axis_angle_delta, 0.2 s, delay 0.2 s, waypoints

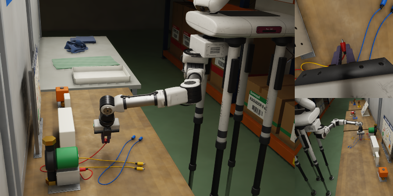R 744 220 70, -1 -35 -94, -100 2 0, 14. Base. Camera 947 1643 848, -25 -90 -37, -97 25 4

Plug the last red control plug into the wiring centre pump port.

position: 0.6 -0.4 0.8; rotation: -0.01 0.00 1.00 18.0; gripper: 0.0
base: 0.0 0.0 0.0
